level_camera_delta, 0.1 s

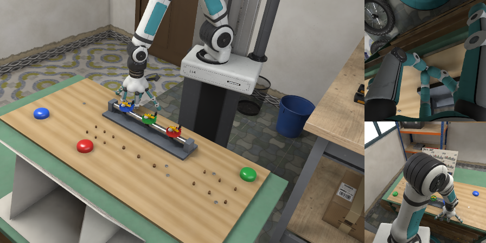R -110 800 1189, -1 100 0, -38 0 -92, 7, tips 0 -11 132, 100 -32 139, 7 9 132, -7 10 132, -107 -34 135. Base. Camera 812, 7 58 81, 99 -12 0

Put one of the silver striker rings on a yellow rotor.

R500489500500500499493t500503498i495501503m498498498r502498498l506502505 B500500500
